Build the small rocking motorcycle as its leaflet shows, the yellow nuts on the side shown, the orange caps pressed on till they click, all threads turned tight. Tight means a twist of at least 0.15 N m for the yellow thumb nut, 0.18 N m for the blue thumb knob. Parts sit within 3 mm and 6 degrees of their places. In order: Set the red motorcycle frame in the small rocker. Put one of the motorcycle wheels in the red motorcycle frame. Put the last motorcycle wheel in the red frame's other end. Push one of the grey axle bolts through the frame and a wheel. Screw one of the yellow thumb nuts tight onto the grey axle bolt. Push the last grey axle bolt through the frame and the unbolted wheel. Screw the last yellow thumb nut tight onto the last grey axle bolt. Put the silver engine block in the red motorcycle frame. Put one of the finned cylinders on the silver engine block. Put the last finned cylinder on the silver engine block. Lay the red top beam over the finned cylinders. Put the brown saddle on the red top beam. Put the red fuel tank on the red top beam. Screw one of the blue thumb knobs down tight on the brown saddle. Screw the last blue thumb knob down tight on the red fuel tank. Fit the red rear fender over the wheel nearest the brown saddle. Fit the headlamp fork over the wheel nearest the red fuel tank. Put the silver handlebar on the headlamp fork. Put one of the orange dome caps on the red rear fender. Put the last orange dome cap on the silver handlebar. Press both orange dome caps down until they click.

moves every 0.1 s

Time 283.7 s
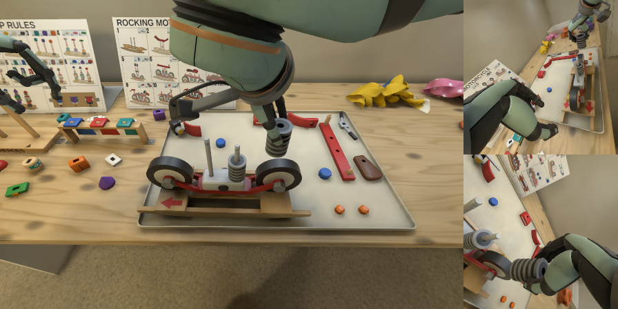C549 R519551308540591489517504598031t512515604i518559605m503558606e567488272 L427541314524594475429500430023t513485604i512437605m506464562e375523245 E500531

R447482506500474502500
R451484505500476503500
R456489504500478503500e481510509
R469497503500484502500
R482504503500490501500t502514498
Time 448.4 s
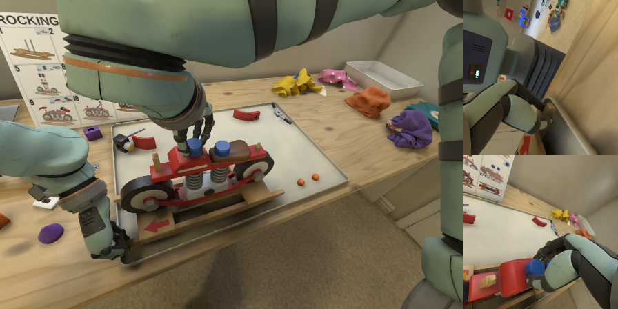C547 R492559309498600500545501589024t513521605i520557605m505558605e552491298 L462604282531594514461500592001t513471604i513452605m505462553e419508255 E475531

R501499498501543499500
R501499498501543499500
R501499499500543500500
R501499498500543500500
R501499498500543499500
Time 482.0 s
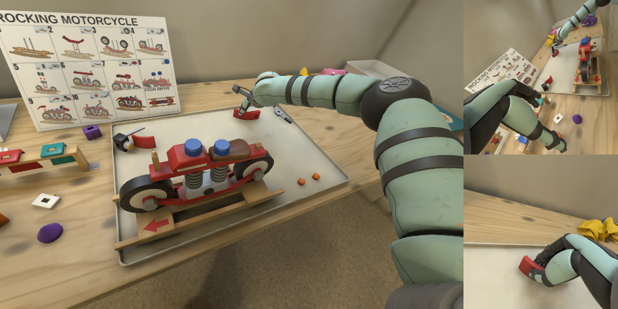C547 R524603401467594509527500596004t513530604i517547605m503548605e574535317 L396540275531594488464500407077t512507604i516413605m503421606e375542200 E475531

Lm501490499
hold
hold
R501495498 L506498503499498499500t500495501i500504500m500506500
R501490498 L514496507498495498500t500489501i500509500m500512500
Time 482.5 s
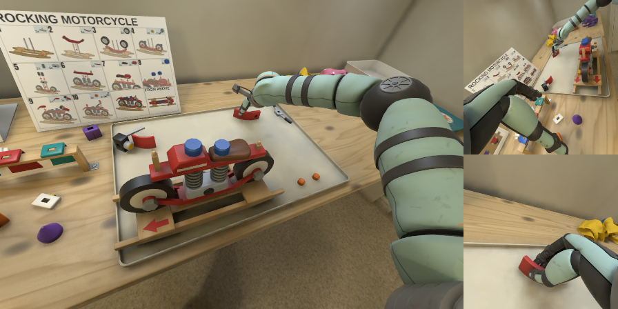C547 R524602401467594509527500596004t513531604i517547605m503548605e574534317 L397540276532594488465500406081t512509604i518416606m503412605e375542201 E475531

R499482496500498499500 L525494513497492497500t500487501i500509500m500512500
R497475492500495498500 L535493519496488495500t500487500m500512500
R491470483501490497500e505482495 L542492524495485494500t500496500i500505499m500505500
R486468474502484495500 L546491526495484494500t500495500i500502499m500505500
R481469466502478492500 L548490526495484494500i500503499e509494537
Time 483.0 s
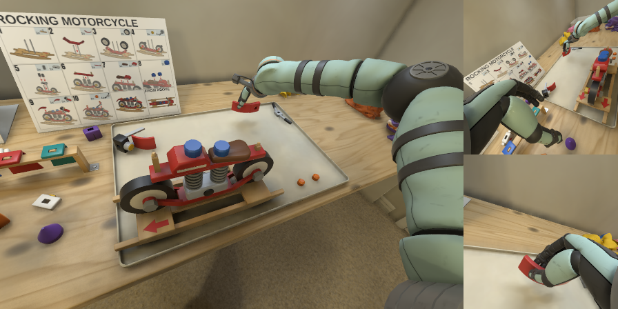C547 R521591396470595507516498599004t513531604i517547605m503548606e578526314 L414538286542590488485493401056t513496605i518427606m504427605e376539212 E475531

R477472460501474491500 L548491527495483493500i500499500m500501500e511494538
R475472457501473491500t500512496m501494497 L548491528495483493500t500492500i500504500m500503500e514490538
R475471456502473491500 L547490527495483494500t500499500i500502500m500501500e517487538
R476471456502472490500 L545491524495484494500t500495500i500506500m500503500
R475472457501472490500 L540492520496486494500t500503500i500499500m500499500
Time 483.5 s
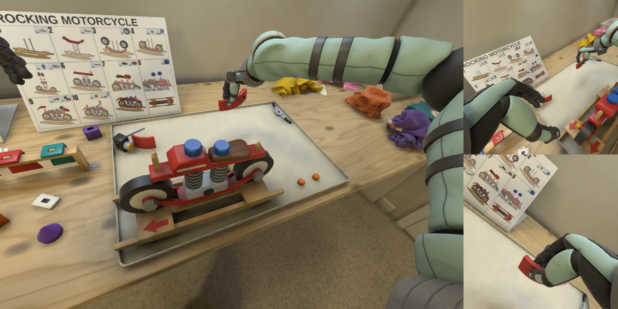C547 R508576374485599501467494594004t513531604i517547605m504547605e584517309 L440533301555583492514482403047t513490605i518430605m504430605e384532231 E475531

R475473458501473490500 L528493515497490496500
R476474460502473489500 L517495509499494497500
R479477465503474487500 L508498503500497498500
R482481470504476485500
R484484474504477484500e477486501
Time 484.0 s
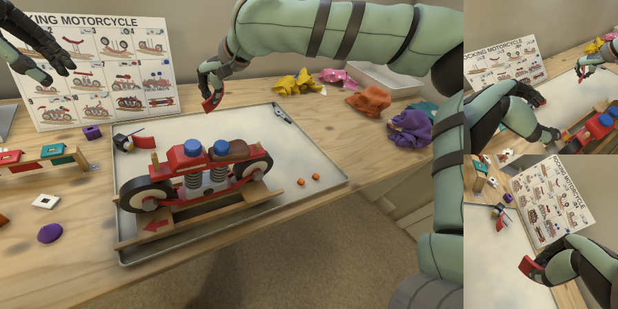C547 R496562352510599505423505563004t513531604i517547605m504547605e579511308 L451531308560580496526476406051t512492605i518429605m504429605e389528238 E475531

R486487478505477483500e475487501
R488487479506478482500 L500498499
R488488478506478482500
R488487478506478482500
R488488478506479482500
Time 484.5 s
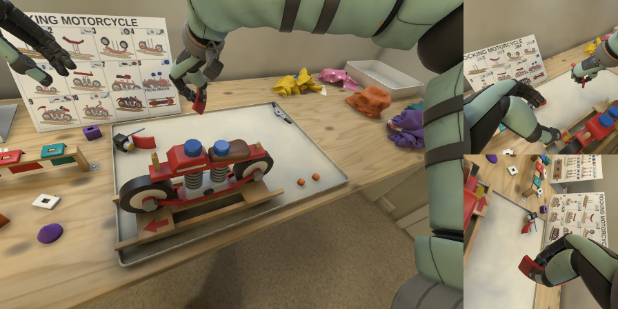C547 R490556341536589526408529527004t513531604i517547605m504547605e567504307 L451531308560580496526477406051t512492605i518429605m504429605e389528238 E475531

R488488478506479483500
R489488478506478483500
R490488478506478482500
R490488479506479482500
R490488479506479483500
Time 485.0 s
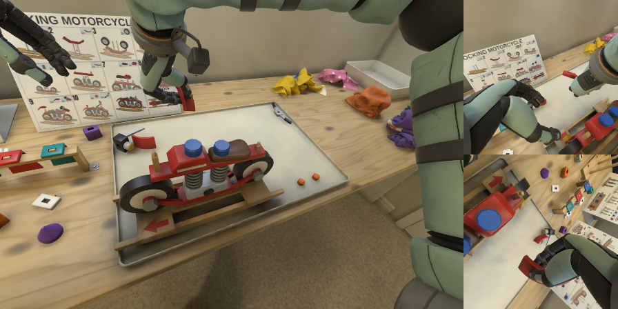C547 R484550331547570554419558495004t513531604i517547605m504547605e554499305 L451531308560580497526477406051t512492605i518429605m504429605e389528238 E475531

R490488479506478483500
R491489478506478482500
R491488479506479482500
R491488479506479483500
R492488479506478483500
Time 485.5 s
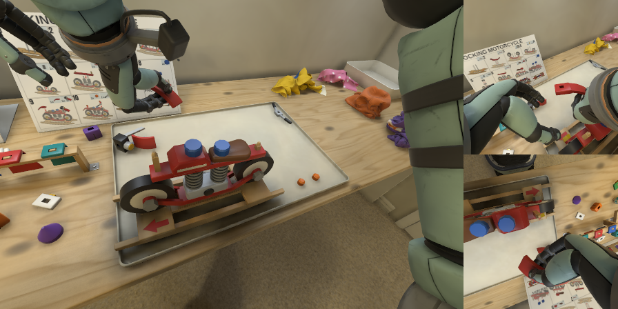C547 R478543320538547579450583475004t513531604i517547605m504547605e543494299 L451531308560580497526477406051t512492605i518429605m504429605e389528238 E475531

R492489479506478482500
R493489480506479483500
R493489481505480484500
R494490483505482486500
R496493488504487490500
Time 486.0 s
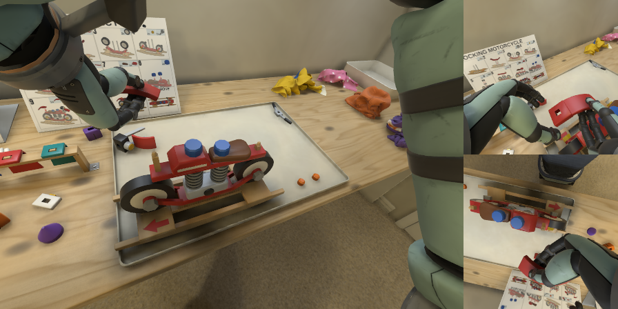C547 R473537310515529595490596473004t513531604i517547605m504547605e535490294 L451531308560580497526477406051t512492605i518429605m504429605e389529238 E475531

R498494492502493493500
R500496496501497497500
hold
hold
R502499500500500500500
hold
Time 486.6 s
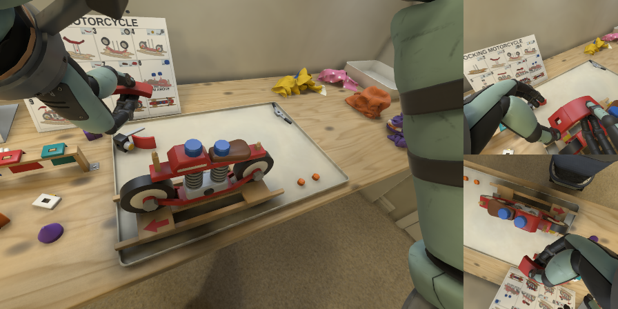C547 R472536308510526596498597474004t513531604i517547605m504547605e533490292 L451531308560580497526477406051t512492605i518429605m504429605e389529238 E475531

R501498499 L503500498501500501500
L505503498
L508507498501501501500
L511510497502502502500
L512511498
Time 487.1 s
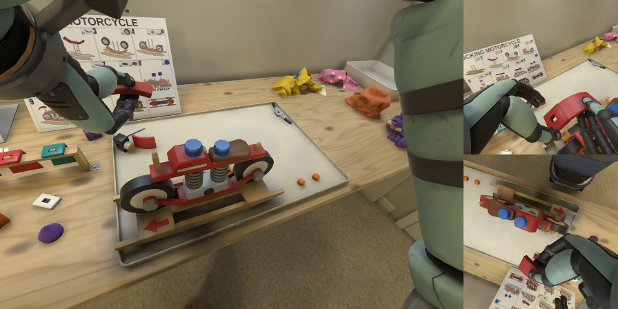C547 R472536308510526596498597474004t513531604i517547605m504547605e533490292 L454535307559581498525479405051t512492605i518429605m504429605e389530238 E475531

L510510498
L508507499
L506504499
L504502499
hold
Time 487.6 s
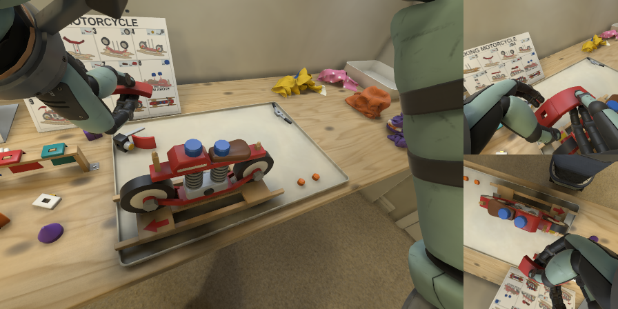C547 R472536308510526596498597474004t513531604i517547605m504547605e533490292 L457539307558581498525480405051t512492605i518429605m504429605e389532239 E475531

hold
hold
Lt502487500i500512500m500511500
Lt502482501i502507502m499508502
Lt503475497i501516498m500515496
Lt503475495i500516497m500515495
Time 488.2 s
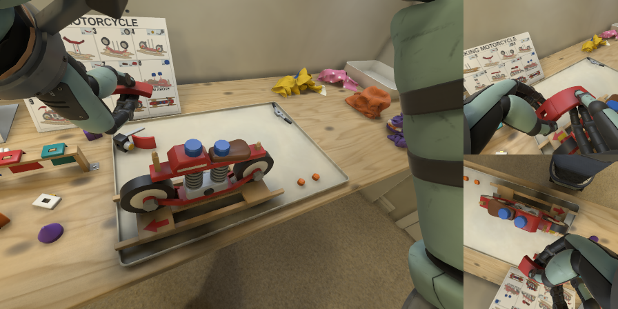C547 R472536308510526596498597474004t513531604i517547605m504547605e533490292 L457539307558581498524480405031t514481606i519438606m503437605e389532239 E475531

Lt503472493i500516497m500515495
Lt502472492i500516496m500515494
Lm501515494
Li499516496
hold
Li498515496
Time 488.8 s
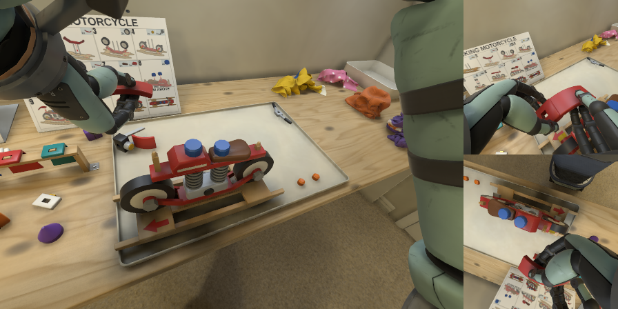C547 R472536308510526596498597474004t513531604i517547605m504547605e533490292 L457539307558581498525480405030t515482606i521440606m504439605e389532239 E475531

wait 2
R501499499t500506498i500497499m500497498
Rt500501500i500499500m500499500
Rt500499500i500501500m500501500
Rt500498500i500502500m500502500
Rt500498500i500502500m500502500
Rt500497500i500503500m500503500
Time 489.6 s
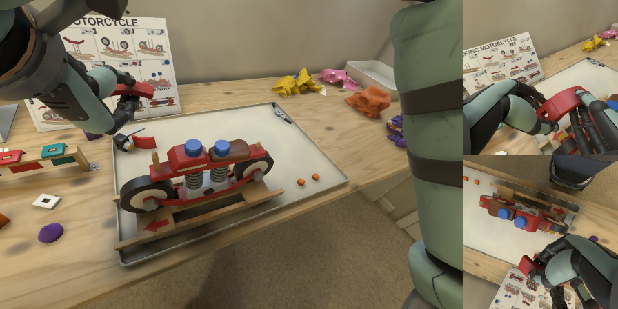C547 R472536308510526596498597474009t513528605i517549605m504550606e533490292 L457539307558581498525480405030t515482606i521440606m504439604e389532239 E475531

Rt500495500i500505500m500506500
Rt499496500i500505500
hold
hold
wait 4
R502499500
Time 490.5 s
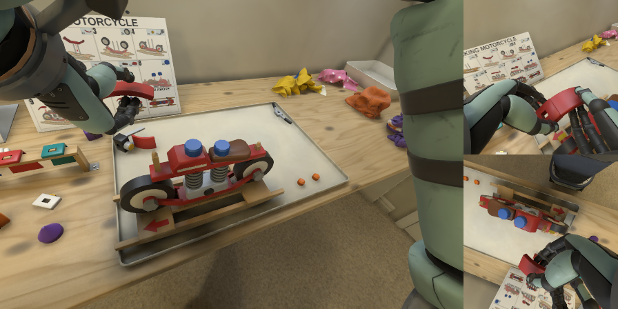C547 R472536308510526596498597474019t513524605i517555605m504555605e533490292 L457539307558581498525480405030t515482606i521440606m504440604e389532239 E475531

hold
hold
hold
R501497496
R501496492
R500495487
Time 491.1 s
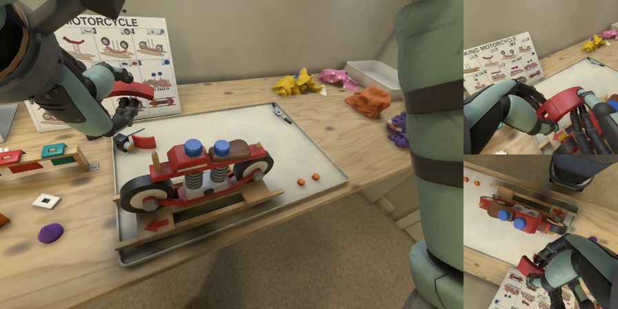C547 R472535306510526596498597474019t513524605i517555605m504555605e533489291 L457539307558581498525480405030t515482606i521440606m504440604e389532239 E475531

R499494482
R499493479
R499494480
R500495485
R500496491
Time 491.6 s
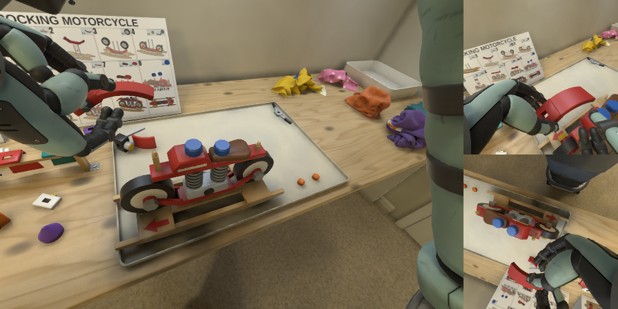C547 R471533297510526596498597474019t513524605i517555605m504555605e531485286 L457539307558581498525480405030t515482606i521440606m504440604e389532240 E475531

R501498496 L501499500
hold
hold
hold
Re500496495
R501498499e502488485
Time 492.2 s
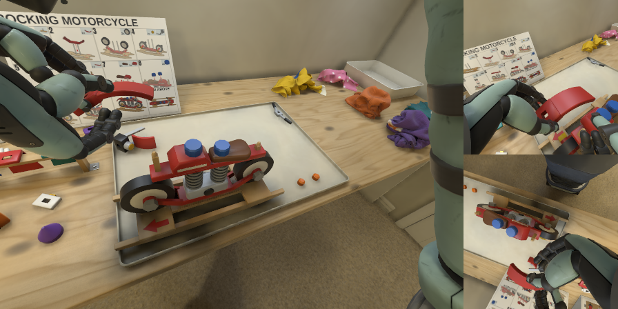C547 R471533297510526596498597474019t513524605i517555605m504555605e531483283 L457539307558581498525480405030t515482606i521440606m504440604e389532239 E475531

Re502485479
Re502486477
Re501491483
hold
hold
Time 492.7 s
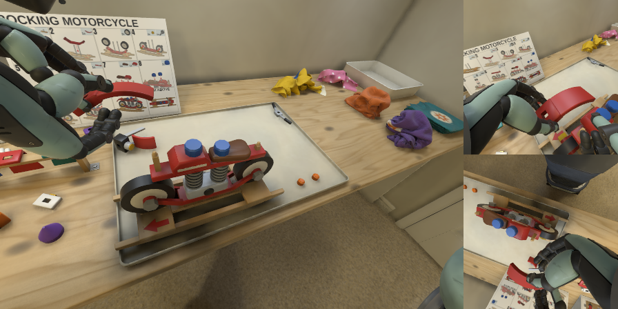C547 R470533297510526596498597474019t513524605i517555605m504555605e532477274 L457539307558581498525480405030t515482606i521440606m504440604e389532240 E475531

hold
B500493500
B500478500
B499464500
B499455500
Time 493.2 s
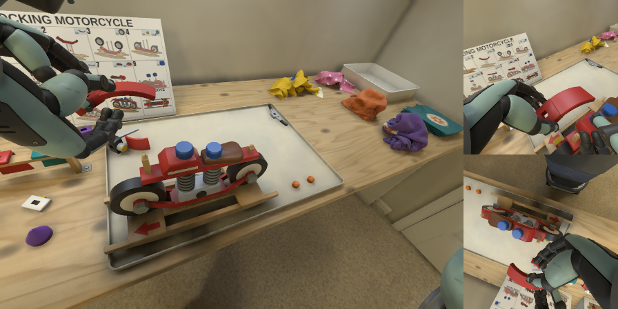C546 R471533297510526596498597474019t513524605i517555605m504555605e535477275 L458539308559581498524480405030t515482606i521440606m504440604e392532241 E475531

B499453500
B499460500
B499474500
hold
hold
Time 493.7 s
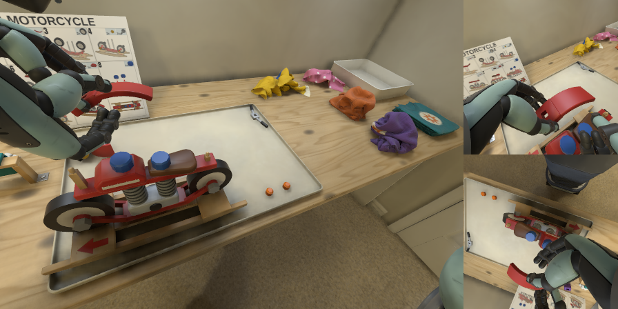C547 R470533296510526596497597474019t513524605i517555605m504555605e529477272 L456539307558582497525480405030t515482606i521440606m504440604e387532238 E475531

hold
hold
hold
hold
hold
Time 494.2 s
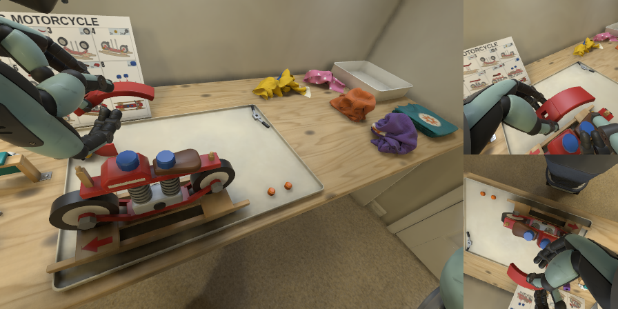C547 R470533297510526596497597474019t513524605i517555605m504555605e531477273 L457539307558581498525480405030t515482606i521440606m504440604e389532239 E475531

hold
R503499501499503502500
R508499503496507504500e505504512
R515500506493512507500e511508522
R520501510491516510500e517511529
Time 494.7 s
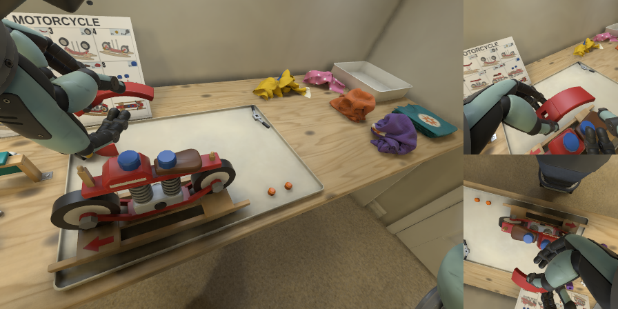C547 R473533298516531594491595470019t513524605i517555605m504555605e535478278 L457539307558581498525480405030t515482606i521440606m504440604e389532240 E475531

R522501512489520512500e522515533
R524501513488522513500e525519535
R525501514488522514500e529521534
R525501514488522514500e531516525
R525501513488522513500e532512516
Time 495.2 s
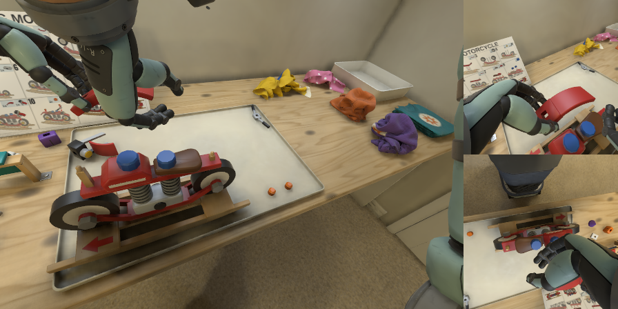C547 R487536305540559570452579462019t513524605i517555605m504555605e551487294 L457539307558581498525480405030t515482606i521440606m504440604e389532239 E475531

R526501513488523513500 L502499499
R526501514488523513500 L507500500500500502500
R526501514488522513500 L514503501500499505500
R526502514488522513500 L525507502500498509500
R527502514488522513500 L536510504499498513500
